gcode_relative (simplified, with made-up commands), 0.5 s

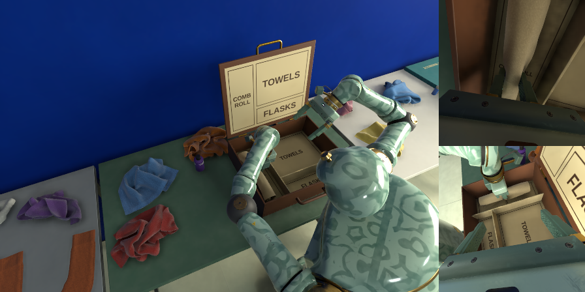R 386 -329 220, 46 55 -70, 76 -65 0, 110. L 488 -155 47, 7 9 -99, -56 -82 -12, 27. Base. Camera 252 423 924, 39 -53 -75, -84 -55 -5

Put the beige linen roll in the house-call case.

T2 G91 G1 X-8.3 Y-13.0 Z-17.9 A-2.5 B1.6 C0.0 S21.8
